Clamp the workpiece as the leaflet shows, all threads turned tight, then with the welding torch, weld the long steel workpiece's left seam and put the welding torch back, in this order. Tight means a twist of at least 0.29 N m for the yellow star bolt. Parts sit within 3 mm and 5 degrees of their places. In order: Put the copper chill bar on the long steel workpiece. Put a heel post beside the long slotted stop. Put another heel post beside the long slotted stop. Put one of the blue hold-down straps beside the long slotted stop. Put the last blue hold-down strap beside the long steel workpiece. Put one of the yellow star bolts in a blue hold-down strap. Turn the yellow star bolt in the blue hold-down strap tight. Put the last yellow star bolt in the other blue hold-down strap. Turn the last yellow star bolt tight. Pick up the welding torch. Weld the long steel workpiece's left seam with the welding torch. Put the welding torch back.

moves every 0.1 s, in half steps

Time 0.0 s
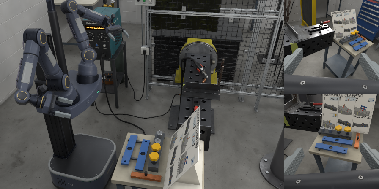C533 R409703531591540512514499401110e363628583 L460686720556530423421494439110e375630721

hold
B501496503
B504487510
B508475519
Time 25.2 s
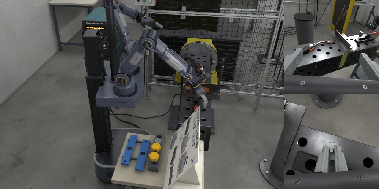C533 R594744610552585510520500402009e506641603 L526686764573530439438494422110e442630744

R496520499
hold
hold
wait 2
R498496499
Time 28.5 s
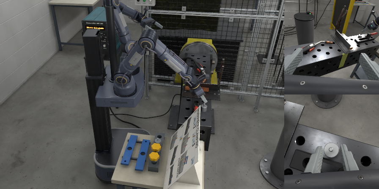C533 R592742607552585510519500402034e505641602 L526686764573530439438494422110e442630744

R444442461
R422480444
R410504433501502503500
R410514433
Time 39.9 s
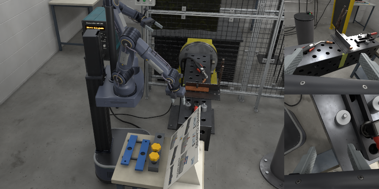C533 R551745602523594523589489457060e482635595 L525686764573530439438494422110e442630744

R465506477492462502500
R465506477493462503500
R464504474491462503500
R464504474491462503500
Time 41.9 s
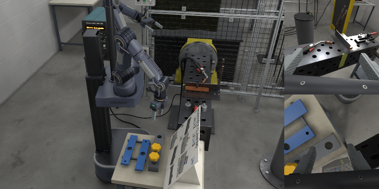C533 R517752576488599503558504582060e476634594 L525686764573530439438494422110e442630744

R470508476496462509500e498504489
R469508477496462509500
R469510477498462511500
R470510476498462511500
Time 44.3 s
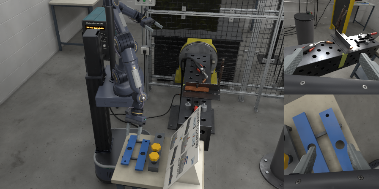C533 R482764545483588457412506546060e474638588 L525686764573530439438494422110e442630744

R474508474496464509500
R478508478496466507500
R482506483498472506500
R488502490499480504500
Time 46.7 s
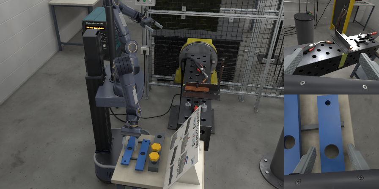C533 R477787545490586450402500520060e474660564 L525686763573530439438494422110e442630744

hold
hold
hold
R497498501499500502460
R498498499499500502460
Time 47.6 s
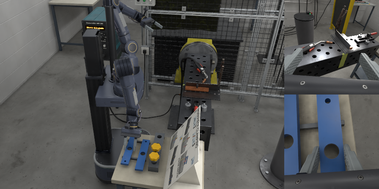C533 R477788545489586450402499520044e474661564 L525686764573530439438494422110e442630744

R499498502500500500490
R499498502500500500490
R499498502500500500490
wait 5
R499474502
R499446502
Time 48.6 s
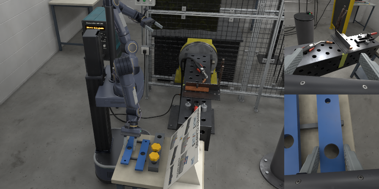C533 R477786545489586450402499520044e474660565 L525686763573530439438494422110e442630744

R502412501
R507390507
R524388518
R544396531
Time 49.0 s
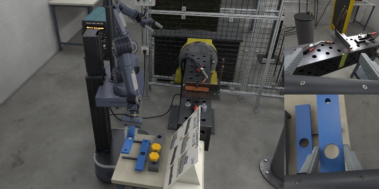C533 R480766547489586450402499520044e473641583 L525686763574530439438494422110e442630744

R563416546
R575434554
R581444558
R583444559498498499500
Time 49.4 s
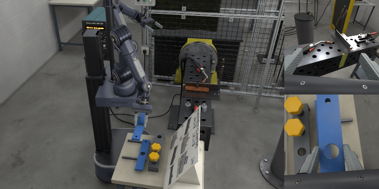C533 R493754557489586450402499520044e470632597 L525686763574530439438494422110e442630744

R583446559
R586448562
R585454563500498500500
R589458566
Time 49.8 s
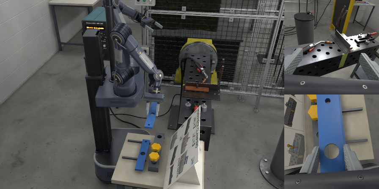C533 R512743571490586450402500520044e470631600 L525686764573530439438494422110e442630744

R589464566
R591470565
R595476567e571528472
R594482569
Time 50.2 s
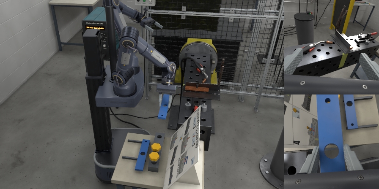C533 R531738585489586449402499520044e481634595 L525686764573530439438494422110e442630744

R592488568500498500500
R590492567
R590494567
R591494569
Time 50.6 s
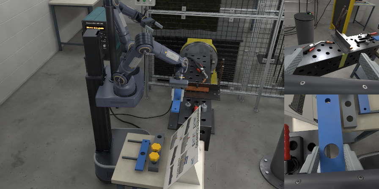C533 R548737597489586450402499519044e500642594 L525686764573530439438494422110e442630744

R589496568
R591496569
R590496567
R589494566
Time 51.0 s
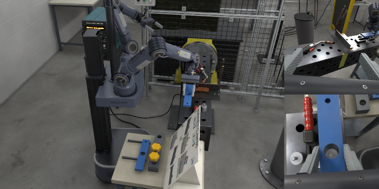C533 R570738612489586449402499519044e517650600 L526686764573530439438494422110e442630744

R589494568e575550547
R589494568
R589496566
R587500564
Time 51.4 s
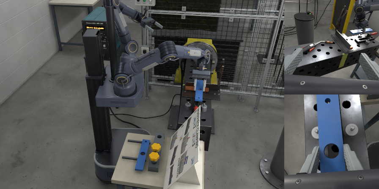C533 R587738624489586450402499519044e533661611 L526686764573530439438494422110e442630744

R570524551
R550546537
R525552517498498499500
R508538506
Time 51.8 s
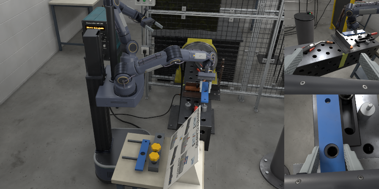C533 R598746633489586449402499519044e541672622 L526686764573530439438493422110e442630744

R498520499
hold
hold
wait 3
R498492499
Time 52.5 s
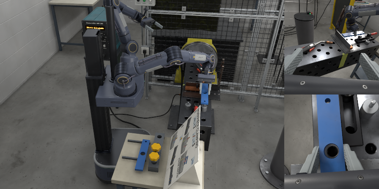C533 R598750633490585449402499518044e542673622 L526686764573530439438494422110e442630744

R497492498
hold
hold
hold
R499500502
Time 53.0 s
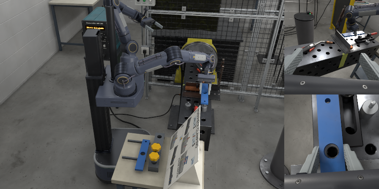C533 R598750632490586449402499518044e542673621 L526686764573530439438494422110e442630744

R499508502
R500512500
R498514499
R497514501
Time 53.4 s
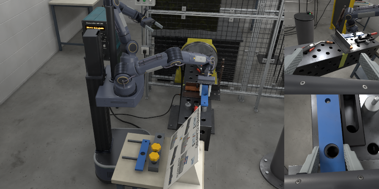C533 R598754632490585449402499518044e543675622 L526686764573530439438494422110e442630744

R497516501
hold
R497498501
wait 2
R498500499501500498514
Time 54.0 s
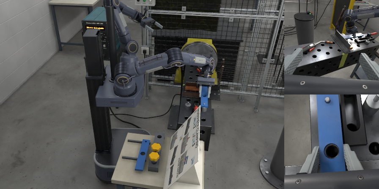C533 R598756633490585449402499518044e543676622 L526686764573530439438494422110e442630744

hold
hold
hold
hold
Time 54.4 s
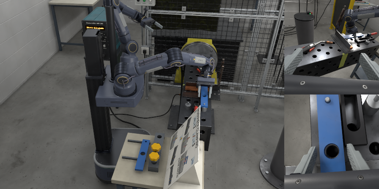C533 R598756633491586449402500518058e543676622 L525686764573530439438494422110e442630744

hold
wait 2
R497474498500500500497e497494493
R492450494500500500497
R472432481
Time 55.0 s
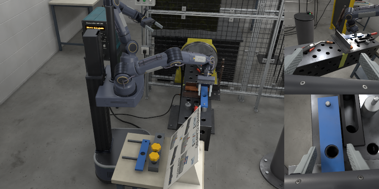C533 R598751632491586449402500518055e542674620 L526686764573530439438494422110e442630744

R447438468
R427458452
R413482443
R408496437
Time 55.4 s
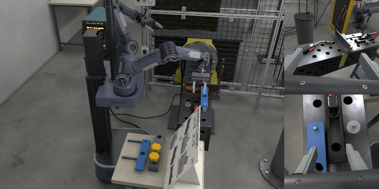C533 R584742623491586449402500518055e532661610 L525686764573530439438494422110e442630744

R405498437502500501500e435456438
R405500437e433458442
R405500437e429458451
R408502437
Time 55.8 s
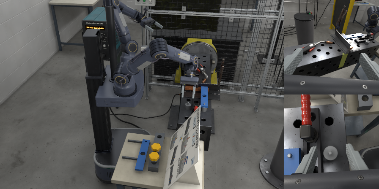C533 R567742612491586450402500518055e518651598 L525686764573530439438494422110e442630744

R410504436
R410504433
R414506431
R416510428
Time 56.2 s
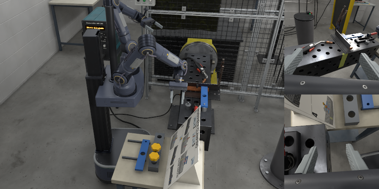C533 R547744597491586450402500518055e502643593 L525686764573530439438494422110e442630744

R418514424
R422518422
R426520423
R429522419
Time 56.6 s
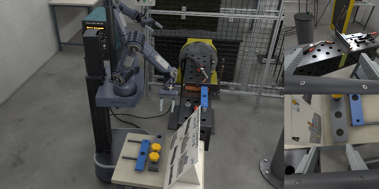C533 R530748581491586450402500518055e487638591 L525686764573530439438494422110e442630744

R431524416
R435526417
R436530412502500501500
R442532414
